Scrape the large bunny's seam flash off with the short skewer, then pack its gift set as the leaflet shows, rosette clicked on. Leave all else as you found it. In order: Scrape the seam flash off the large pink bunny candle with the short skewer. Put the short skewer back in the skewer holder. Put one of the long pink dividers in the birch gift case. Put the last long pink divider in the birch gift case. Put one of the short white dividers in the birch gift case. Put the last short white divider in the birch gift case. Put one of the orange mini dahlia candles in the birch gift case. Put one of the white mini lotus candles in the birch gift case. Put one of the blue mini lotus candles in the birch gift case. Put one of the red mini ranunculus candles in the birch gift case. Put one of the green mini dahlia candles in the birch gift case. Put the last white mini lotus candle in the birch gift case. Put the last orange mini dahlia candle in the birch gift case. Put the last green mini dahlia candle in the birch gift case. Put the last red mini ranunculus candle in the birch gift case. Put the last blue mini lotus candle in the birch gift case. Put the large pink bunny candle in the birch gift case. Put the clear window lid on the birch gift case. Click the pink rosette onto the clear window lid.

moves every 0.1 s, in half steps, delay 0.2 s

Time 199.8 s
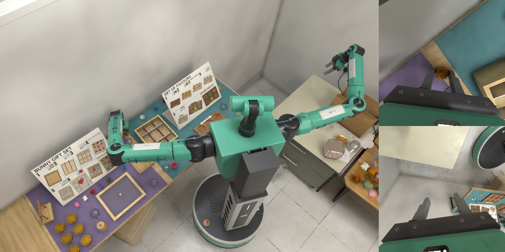C557 R720842577459589518459500409062e719810479 L380906501500600500600500494037e402818416

L536412499502504500500
L571426498502506498500
L602456497500506498500
L616486498
L606510498500504500500
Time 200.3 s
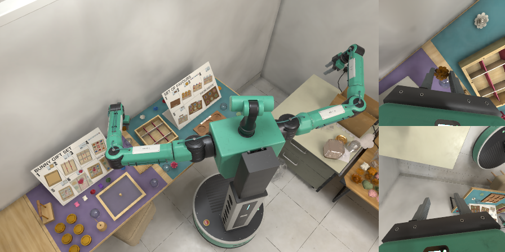C557 R720841577459589519459500409062e719810478 L393886501500600501600500491037e402814409

L583524497
L553532497
L528530498500502498500
L510518498
L502506498
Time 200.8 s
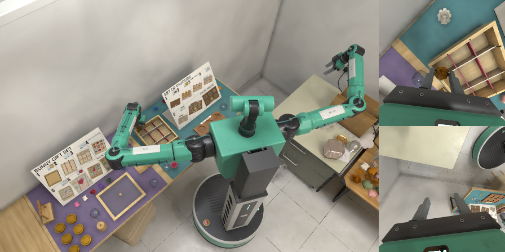C557 R720842577459589518459500409062e719810479 L412891501500600500599500488037e402816410

hold
hold
hold
hold
L502512498
L502524498502500500500
